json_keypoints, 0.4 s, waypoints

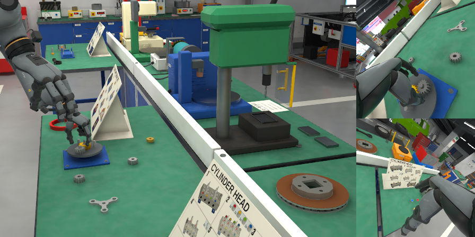R 480 -295 1255, 0 -1 -100, 87 -50 0, 96, tips 17 -13 122, 29 106 123, 6 107 125, -18 107 121. L 390 318 913, 0 -1 -100, -99 16 0, 33, tips 17 -12 123, 27 -80 125, 6 -44 75, -13 -40 66. Base. Camera 756 -1211 1559, 2 94 -34, 100 -2 -1
{"right": {"points": [479.7, -294.7, 1375.5, 429.4, -266.4, 1255.4, 530.0, -324.1, 1255.6], "thumb": [16.8, -12.7, 121.9], "index": [29.1, 106.0, 123.5], "middle": [5.6, 107.0, 124.6], "ring": [-18.0, 106.8, 121.1]}, "left": {"points": [390.0, 319.2, 1032.7, 363.5, 322.7, 912.7, 416.3, 314.2, 912.7], "thumb": [16.9, -12.1, 123.3], "index": [26.6, -80.2, 124.7], "middle": [5.6, -43.9, 74.5], "ring": [-13.1, -40.4, 66.2]}, "base": [0.0, 0.0, 0.000]}

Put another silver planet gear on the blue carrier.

{"right": {"points": [479.7, -295.0, 1375.4, 429.6, -266.6, 1255.2, 530.0, -324.6, 1255.6]}, "left": {"points": [406.7, 211.5, 1032.1, 380.6, 220.0, 912.2, 432.1, 201.8, 912.1], "thumb": [17.0, -11.3, 123.3], "index": [26.5, -80.9, 124.7], "middle": [5.6, -44.0, 74.7], "ring": [-13.3, -40.7, 66.1]}, "base": [0.1, 0.0, 0.000]}
